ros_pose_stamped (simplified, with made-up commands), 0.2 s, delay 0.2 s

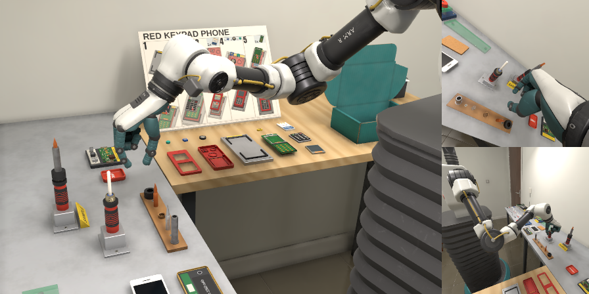R 461 -430 142, 0 0 -100, 98 -22 0, 11, tips 15 28 124, 16 65 125, 6 44 74, -10 40 66, -21 39 59. Base. Camera 830 370 583, -53 -74 -42, -82 57 3
pose: {position: {x: 0.4612, y: -0.4297, z: 0.1421}, orientation: {x: 0.780, y: 0.625, z: -0.001, w: 0.001}}
gripper: {position: 0.0108}
thumb: {thumb_x: 0.0148, thumb_y: 0.0285, thumb_z: 0.1243}
index: {index_x: 0.0156, index_y: 0.0650, index_z: 0.1248}
middle: {middle_x: 0.0064, middle_y: 0.0436, middle_z: 0.0742}
ring: {ring_x: -0.0101, ring_y: 0.0397, ring_z: 0.0661}
little: {little_x: -0.0213, little_y: 0.0393, little_z: 0.0593}
base: {forward: 0.0000, left: 0.0000, turn_left: 0.000}

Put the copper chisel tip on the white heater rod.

pose: {position: {x: 0.4111, y: -0.4521, z: 0.0827}, orientation: {x: 0.780, y: 0.626, z: 0.000, w: -0.001}}
gripper: {position: 0.0111}
thumb: {thumb_x: 0.0146, thumb_y: 0.0280, thumb_z: 0.1249}
index: {index_x: 0.0154, index_y: 0.0648, index_z: 0.1254}
middle: {middle_x: 0.0063, middle_y: 0.0436, middle_z: 0.0741}
ring: {ring_x: -0.0102, ring_y: 0.0397, ring_z: 0.0660}
little: {little_x: -0.0211, little_y: 0.0392, little_z: 0.0593}
base: {forward: 0.0003, left: -0.0001, turn_left: 0.000}
